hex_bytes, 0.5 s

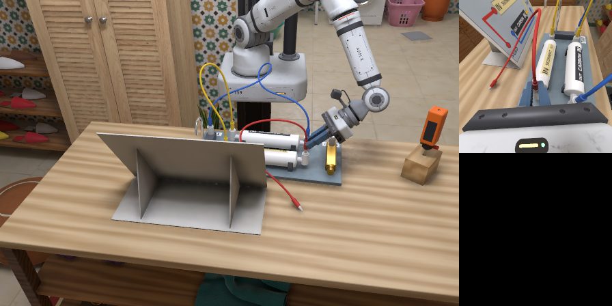R 218 686 995, -80 59 -8, -10 0 100, 11. Base. Camera 1597, -2 58 81, 100 3 0

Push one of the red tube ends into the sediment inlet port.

74680487C800800800FF3800800800
